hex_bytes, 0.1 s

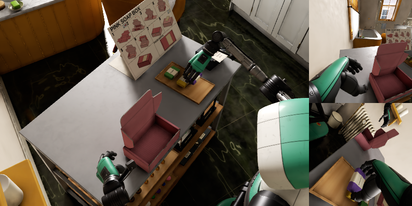R 182 1076 950, -23 96 17, -60 0 -80, 73, tips 15 2 125, 21 90 125, 4 90 126, -13 84 121, -27 83 111. L -132 975 461, 32 76 56, 80 9 -59, 47, tips 15 -16 125, 21 -78 125, 4 -78 126, -12 -78 122, -27 -80 109. Base. Camera 1904, -1 81 59, 100 1 0

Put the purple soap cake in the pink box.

81F88B7E480080080064C800800800800800800800800800800800800800800800800800800800800800840800800800800800800800800800800800800800800800800800800
